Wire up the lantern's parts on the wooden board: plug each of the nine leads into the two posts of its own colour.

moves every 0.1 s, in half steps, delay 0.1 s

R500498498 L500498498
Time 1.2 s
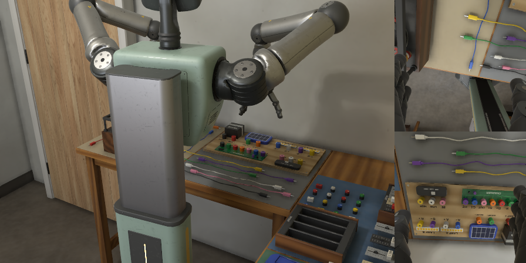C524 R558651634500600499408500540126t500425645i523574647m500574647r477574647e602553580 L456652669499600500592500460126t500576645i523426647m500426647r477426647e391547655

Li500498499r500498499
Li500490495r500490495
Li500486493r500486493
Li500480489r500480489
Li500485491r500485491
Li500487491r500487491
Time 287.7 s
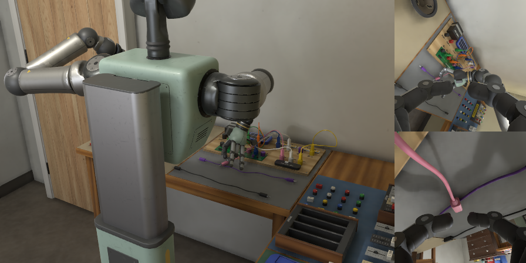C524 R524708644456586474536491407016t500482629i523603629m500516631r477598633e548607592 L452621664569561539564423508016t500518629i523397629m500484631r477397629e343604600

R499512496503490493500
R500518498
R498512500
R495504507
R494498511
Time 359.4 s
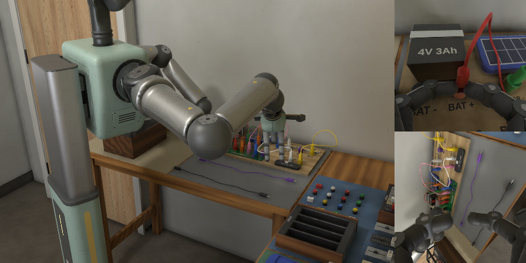C524 R561642571520571568491570430016t500482629i523602630m500516631r477602629e505596461 L536705701557551564575501433006t500513629i523413641m500490630r477412640e457607691

L492526499i500506503r500507504
L492526501i500504502e496522499
L490528502i500501500r500507504e491524504
Li500502501e494520501
L492528503
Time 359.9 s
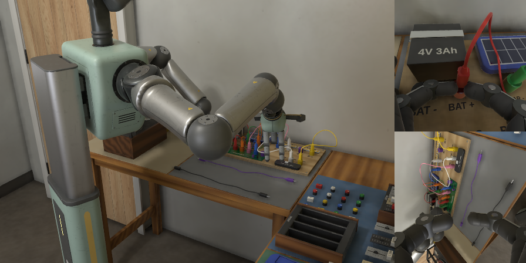C524 R561642571520570568491571430016t500482629i523602630m500516631r477602629e505596461 L536705701557551564575501433006t500513629i523417643m500490630r477413641e455608693

L493528505
hold
L491528506
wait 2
L489516498t500482488i500499499m500527480r500504502
L488508492t500490494i500490494m500515490r500496497
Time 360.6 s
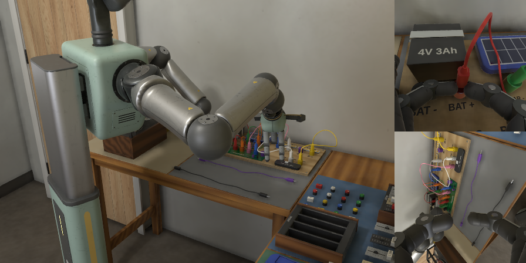C524 R561642571520570568491571430016t500482629i523602630m500516631r477602629e505596461 L536705701557552564575501433006t500514629i523419644m500490630r477413641e455608693

L490506492t500500498i500483489m500500498r500490493
Lt500504500i500483488m500494500r500493495
L491500494t500505500i500488491m500493501r500489492
L493488497t500505501i500492494r500492494
L501462506t500504501m500497501r500493494
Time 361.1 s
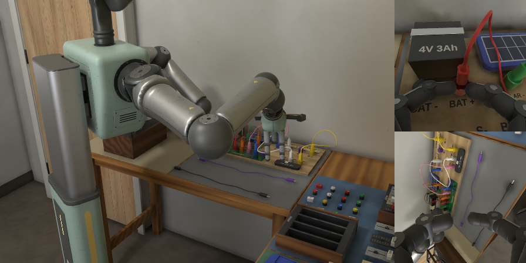C524 R561642571520571568491570430016t500482629i523602630m500516631r477602629e505597460 L535705700556552564575501433014t500517628i523400631m500485630r477403633e454608694

L506446509
L503460508t500501500
Lt500499500
L498498500
L498498500
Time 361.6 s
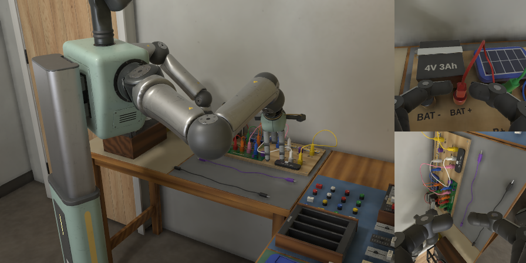C524 R561642571520571568491570430016t500482629i523602630m500516631r477602629e505597460 L536697701556552564574502433017t500518629i523399630m500484631r477398629e453604696

Lt500498500m500502500
Lt500495500m500505500
L498500500m500505500
Lt500496500m500505500
Lt500496500m500505500
Lm500505500
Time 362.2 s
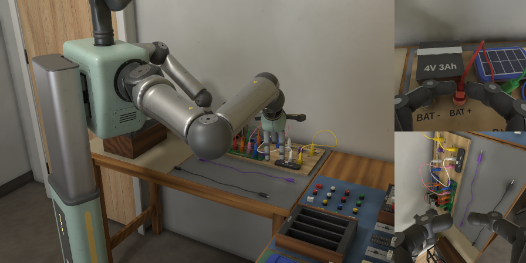C524 R561642571520571568491570430016t500482629i523602630m500516631r477602629e505597460 L536697701556552564574502433006t500514629i523399630m500490631r477398629e453604696

Lt500501500m500501500
Lt500494495i500501500m500513491r500501501
Lt500486490i500503503m500523482r500503503
Lt500481485i500506505m500529474r500505504
Li500506505r500506505
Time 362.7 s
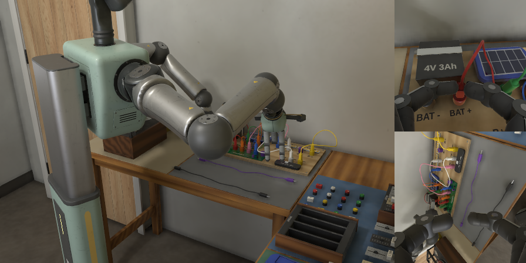C524 R561642571520571568491570430016t500482629i523602630m500516631r477602629e505597460 L536697701556552564574502433006t500513629i523403634m500490631r477400631e453604696

L496500501t500480485i500506505m500531473r500506505
Li500506504r500506505
L496502501r500507505
L496504501i500503502r500507504
L496512499i500505503r500507504
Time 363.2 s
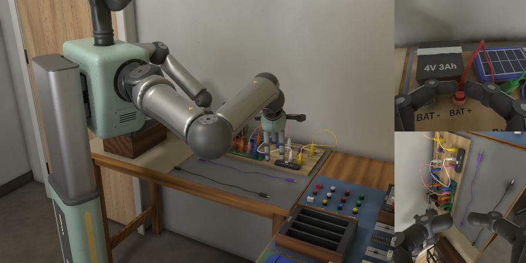C524 R561642571520571568491570430016t500482629i523602630m500516631r477602629e505597460 L536697701557552564574502433006t500513629i523411639m500490632r477410638e453604696

L496522499r500507504
L494534499r500507504
L494536499i500503501r500507504
L494528501i500503501r500507503
L494516501i500503501
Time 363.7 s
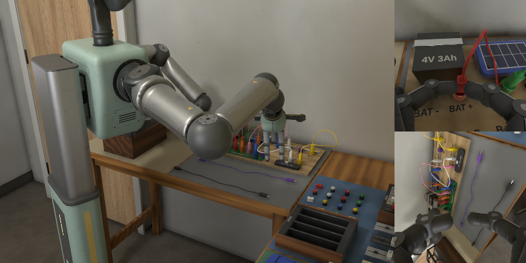C524 R561642571520571568491570430016t500482629i523602630m500516631r477602629e505597460 L535702700557552564574502433006t500513629i523417643m500490631r477420644e454607694

Li500504502
Li500505502
hold
hold
L491504498t500484489m500525481
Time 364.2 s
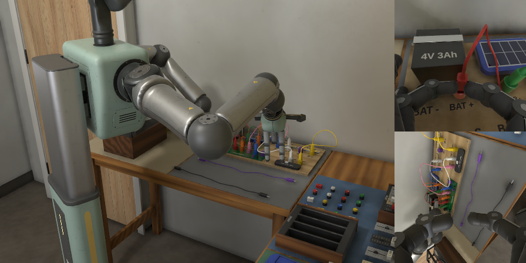C524 R561642571520571568491570430016t500482629i523602630m500516631r477602629e505597460 L535703700557552564574502433006t500513630i523422645m500490631r477423645e454607694

L488504492t500494497i500499500m500510495
Lt500501500m500499500
L488502492
L483492485m500498500
L473480472t500503500i500493496m500496500r500493497
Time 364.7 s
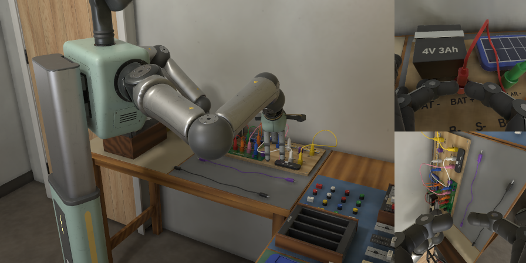C524 R561642571520571568491570430016t500482629i523602630m500516631r477602629e505597460 L533703698556552564574502433007t500514630i523421645m500490632r477423645e453608695

L457466453494498501500t500506499i500486492m500494499r500484492
L444456437486496503500i500482489r500485492e450548529
L444452437470494505500t500503499i500485490r500487491
L448454440453490511500i500490492r500489491e461526519
L452456440446484514500t500499500i500494495r500491493e496476511
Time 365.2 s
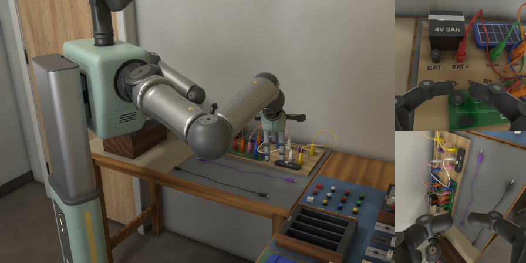C524 R561642571520571568491570430016t500482629i523602630m500516631r477602629e505597460 L520692682551568553577491437017t500519629i523402633m500484631r477404634e442617701

L460462434446478516500i500496497e519442505
L480476422448474516500r500497498e535430494
L501488414448470516500i500499499r500499499e547436477
L519500413454468515500e555444466
L533504413456464514500e560450452
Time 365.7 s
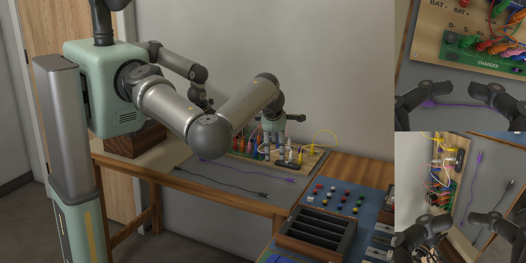C524 R561642571520571568491570430016t500482629i523602630m500516631r477602629e505597460 L516688661531592525592479466017t500518629i523399631m500484631r477398630e451601698

L539508414462460513500i500497497e565454441
L541508413467458510500e562470436
L541508411474458505500e553498435
Re502500502 L541510413478456502500e549518434
L539512414480454500500i500497497
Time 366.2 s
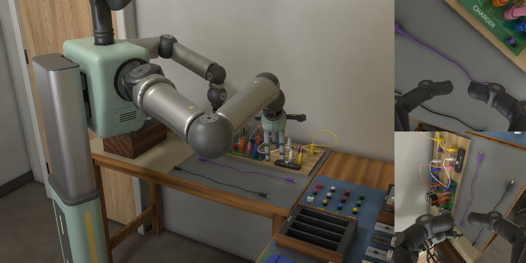C524 R561642571520571568491570430016t500482629i523602630m500516631r477602629e505596460 L528691637517598507598482511016t500518629i523399631m500484631r477398629e467596681

L539512414481454497500
L539510414480456493500
L537512414480458489500
L537512414477458488500
L539510414473460487500
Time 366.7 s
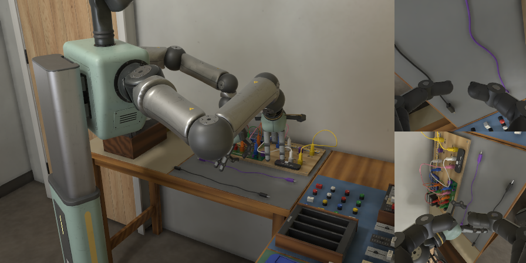C524 R561642571520571568491570430016t500482629i523602630m500516631r477602629e505597460 L539695613523597496583483553016t500518629i523399631m500484631r477398629e473606667

L538510416469462487500e501552469
L538512416465466486500
L538516418461470487500
L537522422459474489500
L529536436464480490500
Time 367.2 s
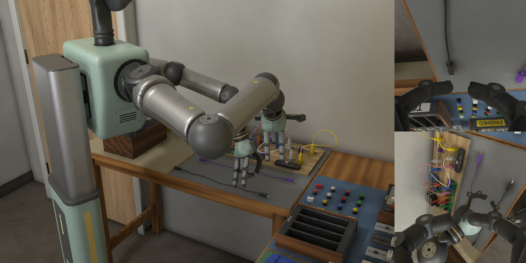C524 R561642571520571568491570430016t500482629i523602630m500516631r477602629e505596460 L550699589536589474561498580016t500518629i523399631m500484631r477398629e472620660

L522546453470486491500
L510546476481492495500
L501534494
L496518501
hold
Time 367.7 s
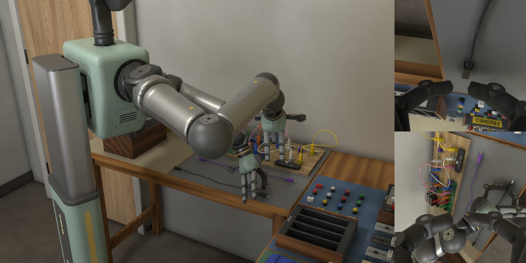C524 R561642571520571568491570430016t500482629i523602630m500516631r477602629e505596460 L554709582541584464555509583016t500518629i523399631m500484631r477398629e469630657

hold
hold
L498500502
L501504504
L503506506502502498500
L503506506502504498500
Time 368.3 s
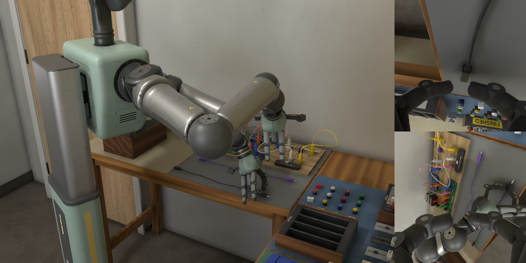C524 R561642571520571568491570430016t500482629i523602630m500516631r477602629e505596460 L554710582541584464555508583016t500518629i523399631m500484631r477398629e469630656

L501506504
L498508502
L496510499
L498510498
L498508500
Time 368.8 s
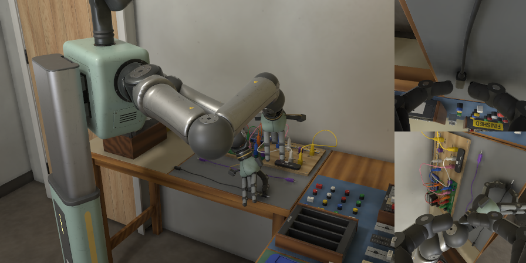C524 R561642571520571568491570430016t500482629i523602630m500516631r477602629e505596460 L555713583541584464556507582016t500518629i523399631m500484631r477398629e469631655

L498508500
L496510501
L496498501
hold
Lt500500501
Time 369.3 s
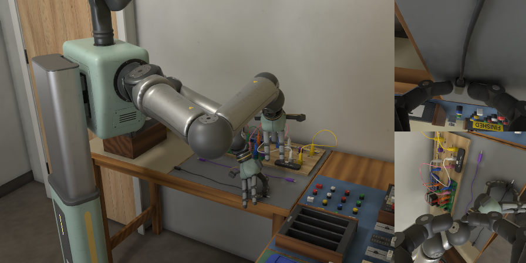C524 R561642571520571568491570430016t500482629i523602630m500516631r477602629e505596460 L555714583542584464556507582016t500518628i523399631m500484631r477398629e469631655

hold
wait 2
Lt500499500i500498498m500501500
L498500500t500495500m500505500
hold
L496500499m500505500
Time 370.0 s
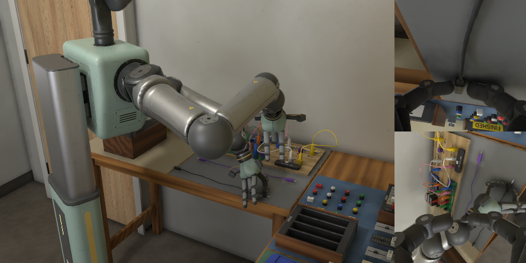C524 R561642571520571568491570430016t500482629i523602630m500516631r477602629e505596460 L555714583542584464556507582010t500515629i523400632m500487631r477398629e469631655

Lt500499500m500501500
Lt500496498i500499499m500509495r500502502
Lt500491494i500501501m500517489r500505504
Lt500486490i500505504m500523483r500506505
Lt500487491i500506505m500521484r500506505
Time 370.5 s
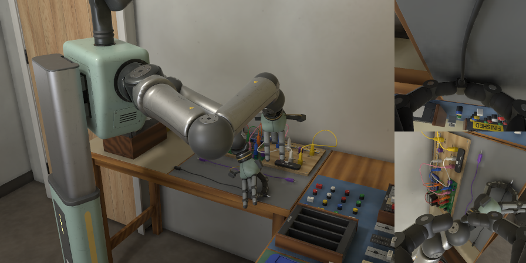C524 R561642571520571568491570430016t500482629i523602630m500516631r477602629e505596460 L555714583541584464556507582007t500513628i523402634m500489630r477402633e469631655

Lt500489494i500507505m500519488r500506505
Lt500493497i500507505m500514493r500507505
Lt500494497i500506504m500511494r500507504
Li500505503r500507504
Lr500507504
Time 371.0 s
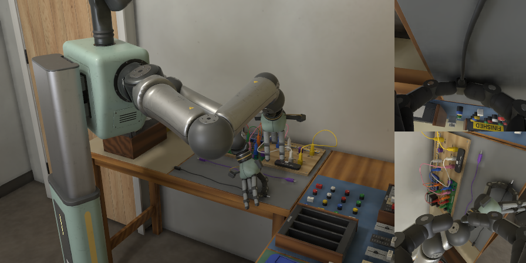C524 R561642571520571568491570430016t500482629i523602630m500516631r477602629e505596460 L555714583541584464556507582007t500513628i523412640m500489631r477412639e469631655

L498496500t500494497i500503502r500507504
L498480500t500493497i500503502m500513493r500507504
L498458500t500494497m500511493r500507503
L498428500508506499500i500501500
L498404498518514497500i500499499
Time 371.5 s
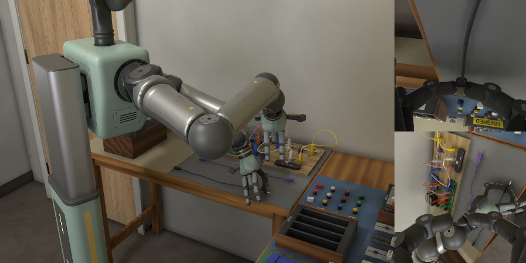C524 R561643571520571568491570430016t500482629i523602630m500516631r477602629e505596460 L555706583541584465558505581007t500513628i523416643m500489631r477422645e470627657

L497390496525520493500i500500499m500513492
L497392496531526492500t500492496i500502501m500515491
L494396503533530494500t500490495i500504502m500517489
L488400514533532494500t500489494i500505502m500519487
L473420540533534494500t500487492i500503501m500521485
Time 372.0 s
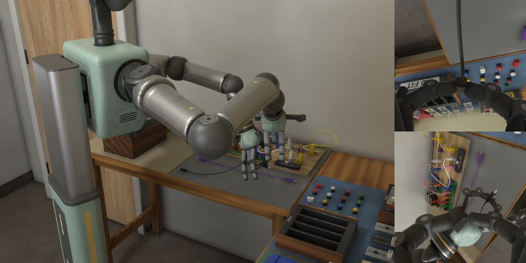C524 R561643571520571568491570430016t500482629i523602630m500516631r477602629e505596460 L554678584540589480575480563006t500513628i523419644m500489631r477423645e477606656

L459446564533536494500t500486491i500503501m500523483
L454474580532538496500
L451490586532538496500
L449498587531540494500e475466562
Re502500502 L448500583531540494500t500489494i500502501m500519487r500501501
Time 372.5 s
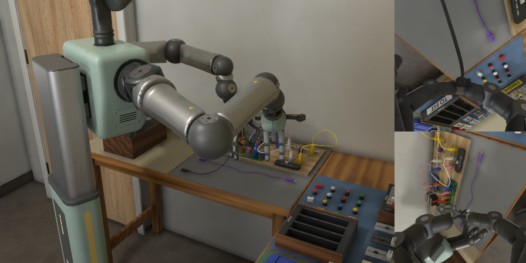C524 R561643571520571568491570430016t500482629i523602630m500516631r477602629e505597460 L542671606540591493590462523006t500513628i523422645m500489631r477423645e472594671

L450498582532540496500t500493496i500504502m500514491r500503501
L450498582531542494500i500502501r500502501
L448502585533542494500t500494497m500512493
L448500585533540494500i500499499r500499500
L450500582533540492500r500498500
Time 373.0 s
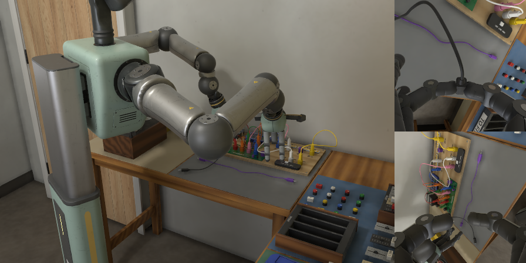C524 R561643571520571568491570430016t500482629i523602630m500516631r477602629e505596460 L529671629545589504587457475007t500513628i523424646m500489631r477424646e462586687

L450500582533538492500
L448498585537538489500
L450500582537536489500i500499500
L450500582539532489500m500513492r500500499
L448502585541532489500
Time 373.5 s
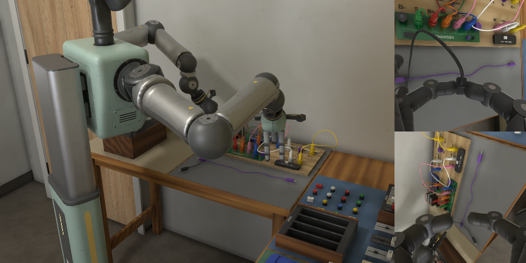C524 R561642571520571568491570430016t500482629i523602630m500516631r477602629e505596460 L517671652556581516567466435007t500513628i523423645m500489631r477423646e446582702

L449504587542530486500m500512493
L452506584540526487500m500513492
L466516567534520488500t500492495m500515490e422522541
L485528550527514491500t500490494m500517488e442526527
L493532540525512491500t500489493m500519486e451528521
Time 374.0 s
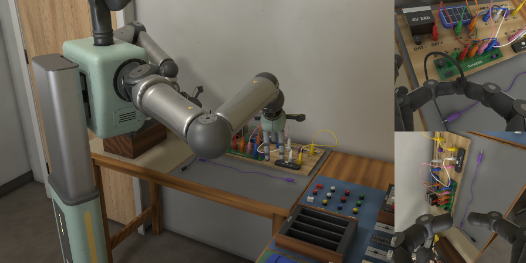C524 R561642571520571568491570430016t500482629i523602630m500516631r477602629e505596460 L507675671569567527548485414006t500513628i523423645m500489631r477422645e425587714

L505536538525512491500t500487492m500522483e462530513
L525546536523510492500t500486491m500523482e502524498
Re503498504 L541552535525510489500m500524482e553510480
L557550532517508493500
L567544533508504497500
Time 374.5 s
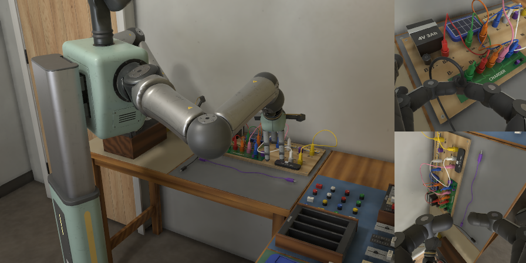C524 R561642571520571568491570430016t500482629i523602630m500516631r477602629e505597460 L515688682575556534540501408006t500513628i523423645m500489631r477422645e429593712

L555532523
L533520514
L516510507t500486492m500523483r500500501
Lt500489494i500501501m500518489r500502501
Lt500493497i500503501m500513493r500503502
